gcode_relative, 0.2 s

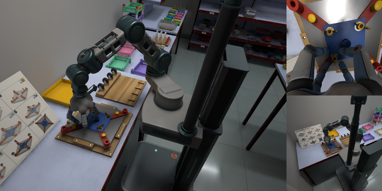R 421 238 57, 0 0 -100, -57 82 0, 50, tips 0 -35 157, 34 0 157, 0 34 158, -34 0 157. Base. Camera 23 777 754, 17 -75 -63, -95 -29 9

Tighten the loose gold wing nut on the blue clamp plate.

G91 G1 X0.0 Y0.0 Z0.0 A0.0 B0.0 C0.0 S56.9
